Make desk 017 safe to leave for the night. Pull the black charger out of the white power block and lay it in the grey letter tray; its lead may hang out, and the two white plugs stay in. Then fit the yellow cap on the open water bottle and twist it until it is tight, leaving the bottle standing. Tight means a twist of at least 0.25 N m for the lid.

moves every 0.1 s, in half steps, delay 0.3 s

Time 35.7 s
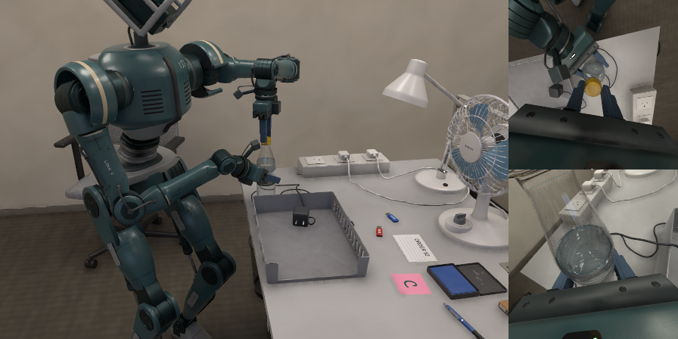C524 R516657574567550555563500422058e415647509 L509622570499600499542501591030e532582641

L502502500502554498500
L502502500502534498500
R498500502500496500507
R499500504
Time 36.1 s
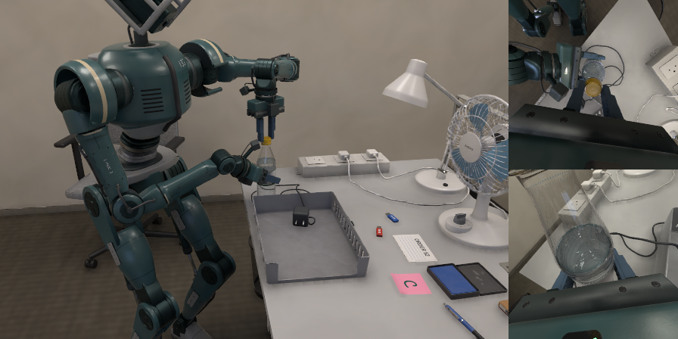C524 R516657573568550554562500422058e414646509 L509622570500600499583501556031e531581642

hold
hold
hold
R499500504500496500536
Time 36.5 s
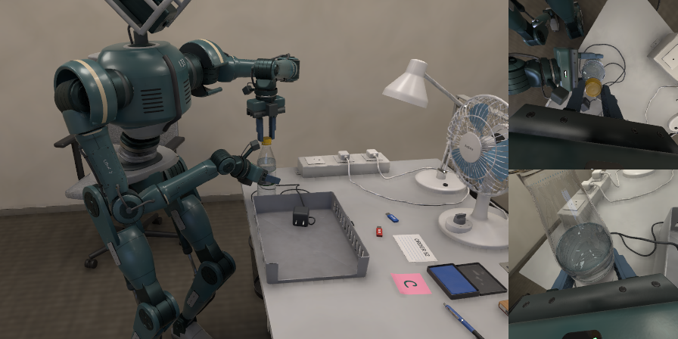C524 R515657573568550554562500421059e414646509 L510622570500600499588501548030e531582641

hold
hold
hold
hold
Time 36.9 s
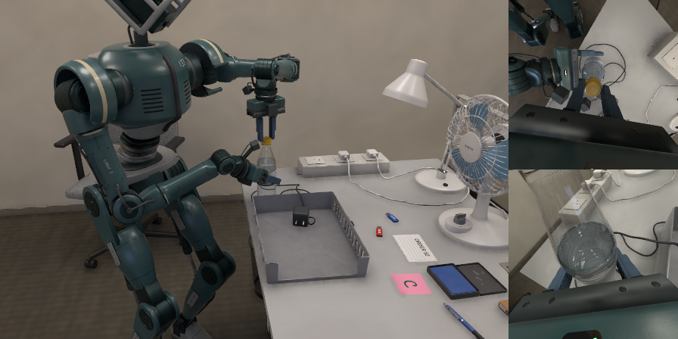C524 R515657574567550554563500422072e414646509 L510622570500600499589501546030e531582641

hold
R493498495
R481494483
R466490470 L500494502
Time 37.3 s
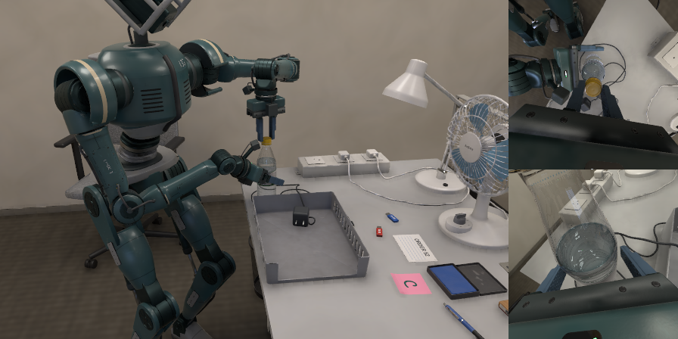C524 R515657574567550555563500423095e414646509 L510622570500600499589501546030e531582641

R452484460 L500476502
R443478454 L504454499
R440472452 L508438499
R440460452 L518436501500496500500
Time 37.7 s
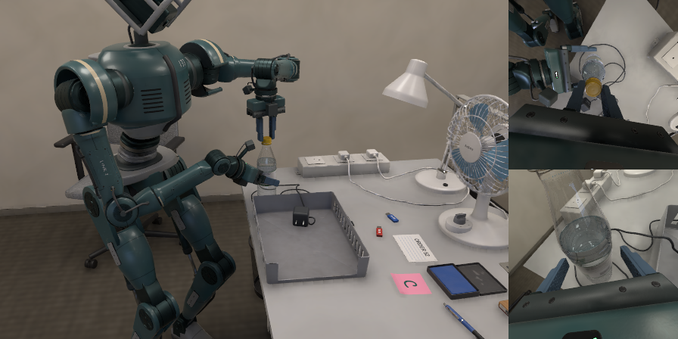C524 R510655569567550555563500423095e411647506 L510622570500600500589500546030e531582641

R438446451 L529448503500488500500
R438440449 L546466506500476500500
R442440452 L565478508500468500500
R452448460 L579484510500462500500
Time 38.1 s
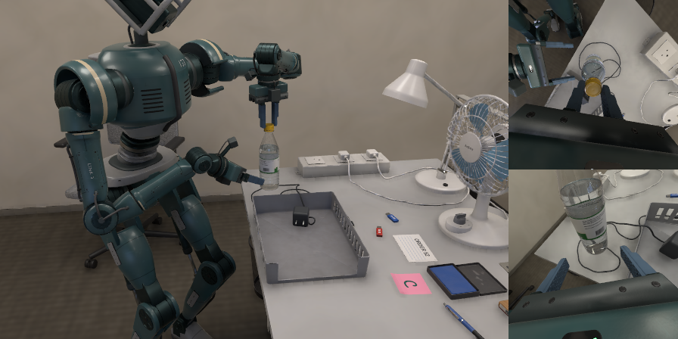C524 R498648559567550555563500423095e400647497 L512610570500600500588500548030e533578640

R466462472 L585484509500460500500
R481478483 L585486507500460498500
R493490493 L586490502500462498500
L587494498500462498500e506494491
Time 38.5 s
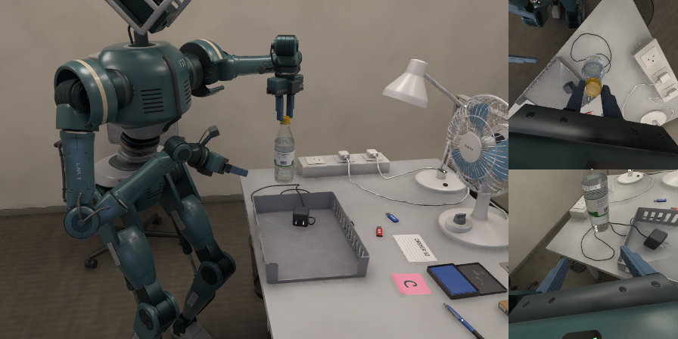C524 R486636550567550555563500423095e392644487 L526606572499600500574501567030e531576642

L588498492500462500500e509488484
R500500500 L587500488500460498500e512486477
L588502482500460498500
L590506479500462498500
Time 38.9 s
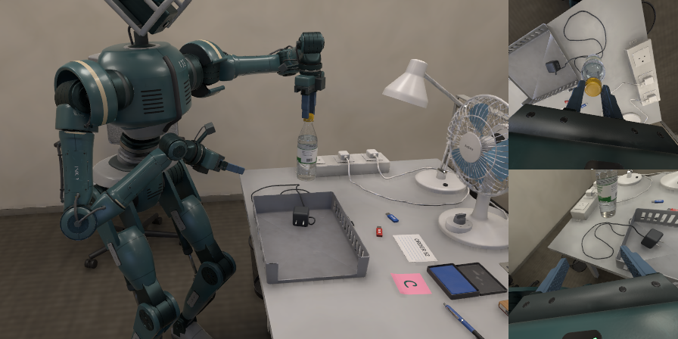C524 R484634548567550555563500423095e392644485 L545605572500600500552500585030e532576642

L591508475500462498500
L580512479500464498500
L564516482500468498500
L544528486500478498500
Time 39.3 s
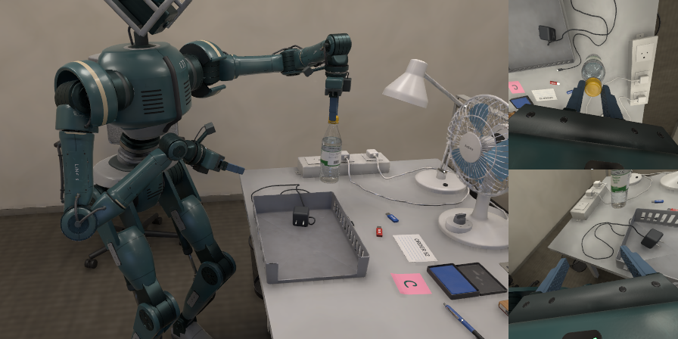C524 R485634548567550555563500423095e392644485 L563606568499600500526500597030e535574635

L527548491
L513554495
L504546499
L500532498
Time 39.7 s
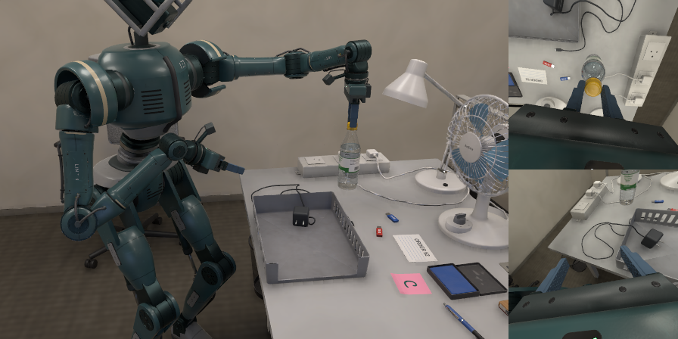C524 R485634548567550555563500423095e392644485 L576611565500600500506500600030e537575627

L498524500
L500516500
hold
hold
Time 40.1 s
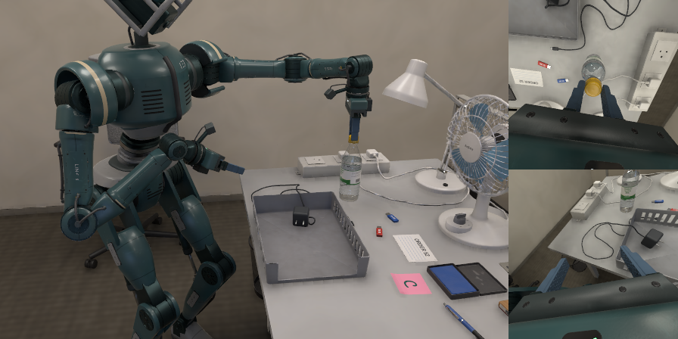C524 R485634548567550555563500423095e392644485 L577621564500600500506500600030e537579627

hold
L498500500500500500525
hold
L500500500
